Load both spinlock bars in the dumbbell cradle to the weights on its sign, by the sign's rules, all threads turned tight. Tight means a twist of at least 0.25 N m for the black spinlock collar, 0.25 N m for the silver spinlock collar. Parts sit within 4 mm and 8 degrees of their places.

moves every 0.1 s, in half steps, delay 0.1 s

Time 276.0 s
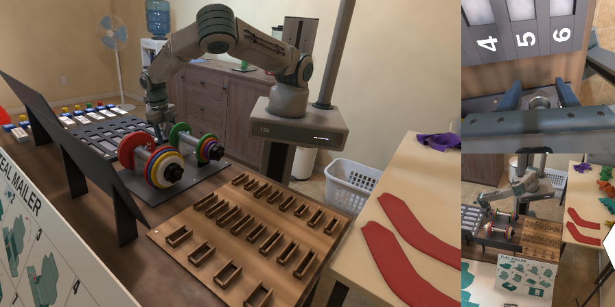C528 R446608483519598501564487576059e493506434

R510478506497498503500
R515548513497498503500
R516592515e471546507
R505572503498502500500e476544503
R491520488498502500500
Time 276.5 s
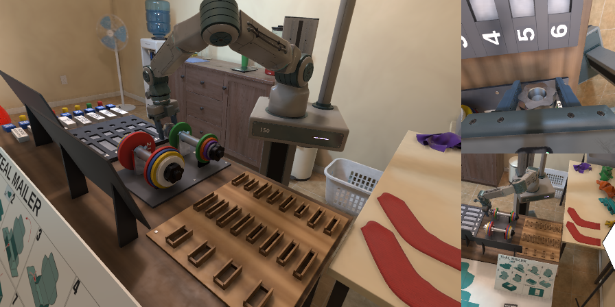C528 R448609484516599498563491577058e493504435

R489452480497500503500
R489408480
R501426496497500503500e525452500
R510478510497500503500
R513550513497500503500
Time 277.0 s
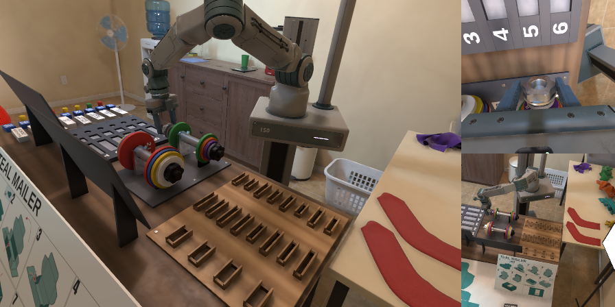C528 R447599482514599495564495577057e496497435

R510594510
R502572500498500500500e476544501
R491520486
R490450482497500503500
R494406485
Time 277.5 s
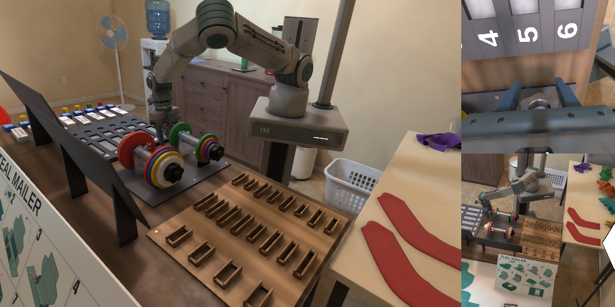C528 R447612482512599493564497577058e492503436

R504426499497500503500e527450502
R510480510497500503500e507484505
R511550512497500503500e481522506
R508592506e466550506
R499574496498500500500
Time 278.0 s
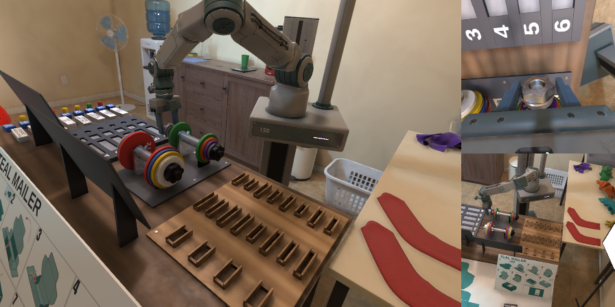C528 R448603482509599489564503577059e495496437

R491520486498500502500
R491448486498500502500
R497404488497500503500e538438497
R507426503497500503500
R513482511497500503500
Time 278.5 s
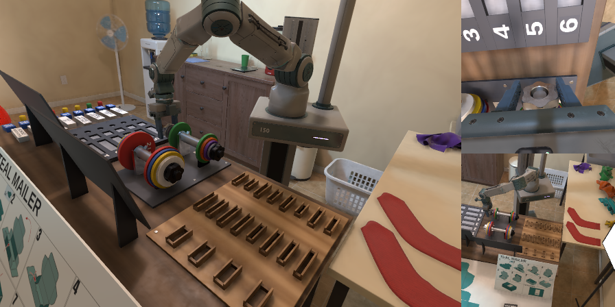C528 R448602481507599487564505577059e496494438

R508552508
R504594501498500500500
R496574493498500500500
R491518486498500502500
R493446487497500503500e523468495
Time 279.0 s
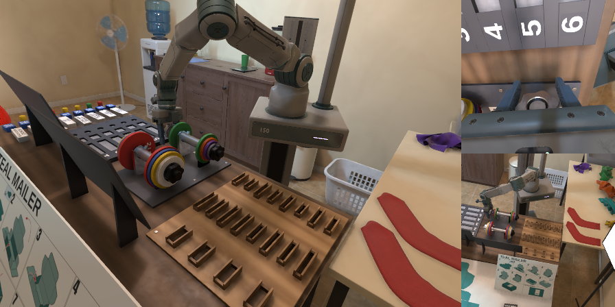C528 R448612480506599485564508577057e492499440

R500402492497500503500e540440497
R501424496
hold
hold
R494498491
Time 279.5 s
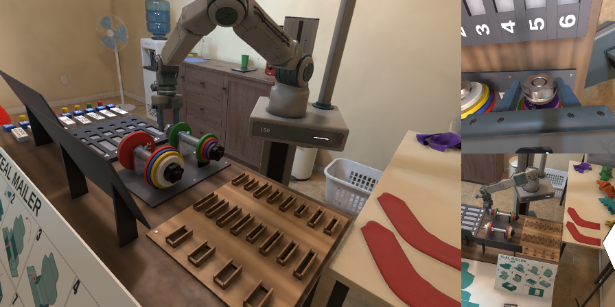C528 R448599480504599483564510576059e497490440

hold
hold
R502502502497500503500
R509512510
R508556508495500503500
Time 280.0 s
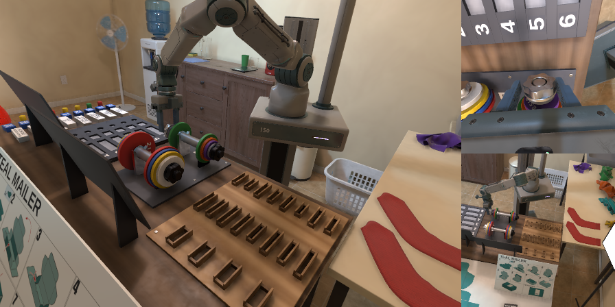C528 R449599480504598483563511577057e497490440

R500592498495500503500e460554505
R493572489e472548496
R489518486498500502500
R496448491
R504404499497500503500
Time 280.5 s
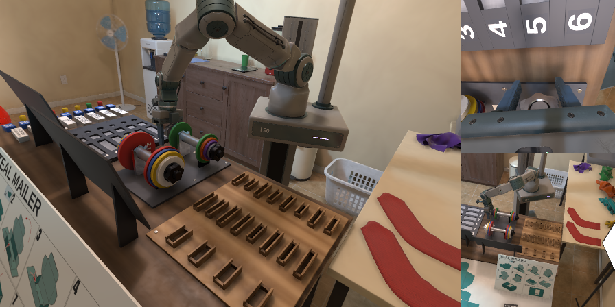C528 R448612479501598480563515576058e492497441

R512426508497500503500
R513482511497500503500e507486505
R505554503
R496594493498500502500
R491570488498500502500
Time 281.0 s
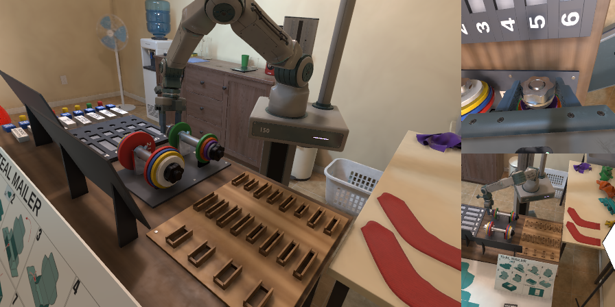C528 R450603480499597477563519576059e495490443

R489516486498500500500
R498446492497500503500e522466499
R507404503e542434503
R513428511497500503500
R511484512497500503500
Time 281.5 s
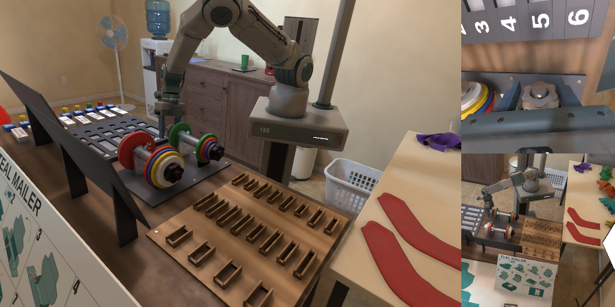C528 R449602479497597475562522575059e496488443

R503552503
R493592489498500502500
R490570484498500500500
R490516484498500500500e494518493
R499454494498500502500e521472495
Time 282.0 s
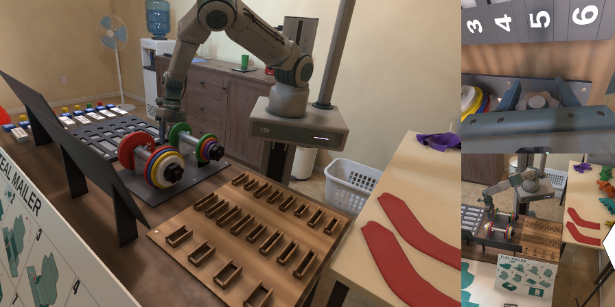C528 R449612477495596472562525574057e491494445

R509420504e538442504
R513440511e527454508
R511486514e504488507
R503546503e478530501
R494580493500500500500e464558496
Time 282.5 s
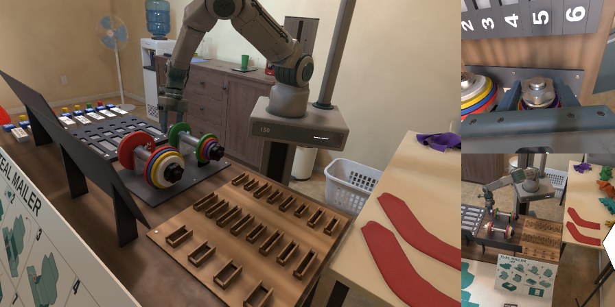C528 R451601479494595471562527574058e495486446

R491560486
R488512484
R497454495
R506418507
R513438513
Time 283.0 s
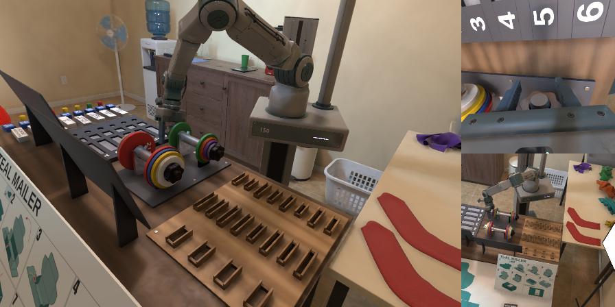C528 R449608476494596471562526574059e493491445

R514478515
R506522509e485518499
R498548500500500498460e476540493
R502542500502500498460
R507526505503500497460
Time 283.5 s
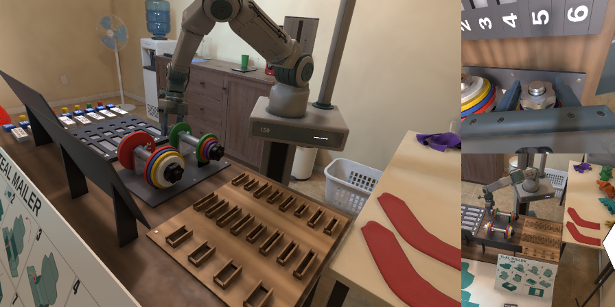C528 R450605478493595470561528574059e494488446

R510524506503500497490
R510524508505500495490
R512518508512500491490
R517518511521498483500
R521516512528498477500
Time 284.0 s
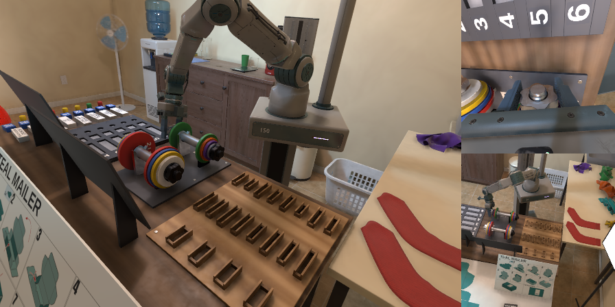C528 R450606478496596472563524574055e494490445

R522512514529498475500
R522508515531498474500
R524506517533498474500
R522506515523498483500
hold
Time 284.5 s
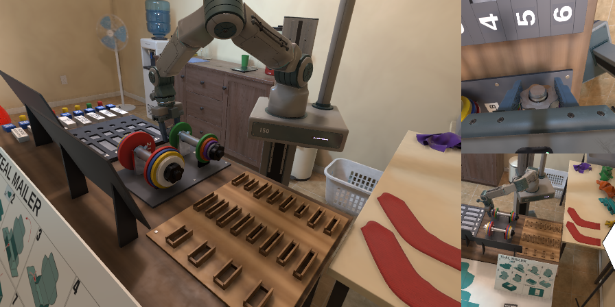C528 R452607480515599497564493576054e497498434

R517506511
hold
R517506511505498495500
R520504514513498487500
R522502515522498479500e504546470
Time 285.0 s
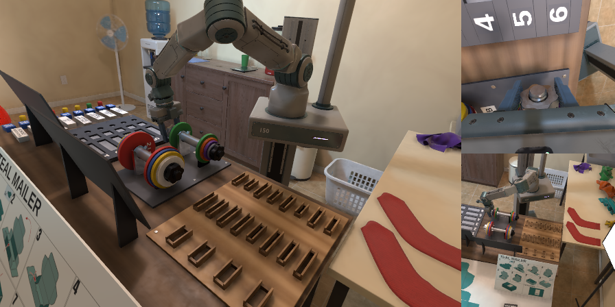C528 R452606480517598500564488576054e498500432

R520502516519498483500
hold
hold
R510506508
R503508505503498495514
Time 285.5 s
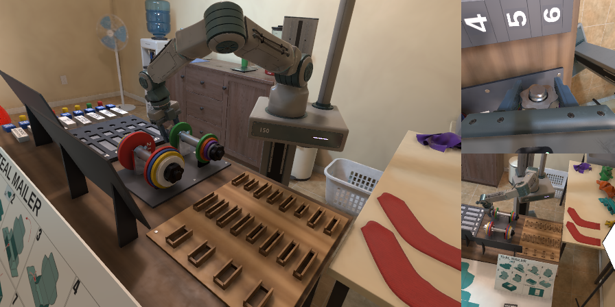C528 R452606480525596509563477574054e498505429

R503508503
hold
hold
hold
hold
